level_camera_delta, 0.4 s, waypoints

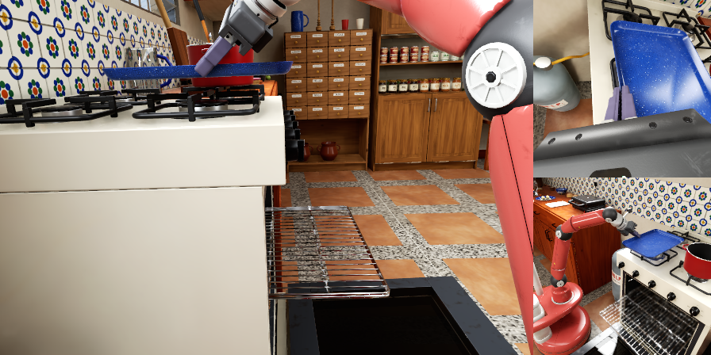R -99 -8 618, -71 64 30, 3 -40 92, 2. Camera 968, -1 28 96, 100 4 0

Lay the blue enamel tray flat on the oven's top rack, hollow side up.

R654500496503500500498
